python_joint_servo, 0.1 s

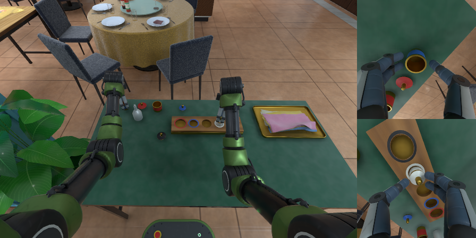R joints -2 27 99 -13 -95 -162, 622 -219 85, -14 3 -99, -93 35 14, 32, tips 0 -24 145, 12 24 147, -12 25 147. L joints 6 41 64 -13 -67 -161, 760 320 42, 0 1 -100, 91 41 0, 53, tips 0 35 145, 12 -35 147, -12 -35 146. Torso joints 528. Base. Head 0 52. Camera 111 0 727, 61 0 -79, 0 -100 0
right.servo_j([-0.038, 0.464, 1.720, -0.224, -1.659, -2.829])
right.gripper.move(0.032)
right.move_thumb(0.000, -0.024, 0.145)
right.move_index(0.012, 0.024, 0.147)
right.move_middle(-0.012, 0.025, 0.147)
left.servo_j([0.111, 0.718, 1.122, -0.222, -1.170, -2.813])
left.gripper.move(0.053)
left.move_thumb(0.000, 0.035, 0.145)
left.move_index(0.012, -0.035, 0.147)
left.move_middle(-0.012, -0.035, 0.146)
torso.move(0.528)
base.move(0.000, 0.000, 0.000)
head.move(-0.002, 0.907)

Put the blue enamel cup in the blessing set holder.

right.gripper.move(0.030)
right.move_index(0.012, 0.023, 0.147)
right.move_middle(-0.012, 0.024, 0.147)
left.servo_j([0.110, 0.717, 1.116, -0.224, -1.162, -2.809])
left.gripper.move(0.054)
left.move_thumb(0.000, 0.036, 0.145)
left.move_middle(-0.012, -0.036, 0.147)
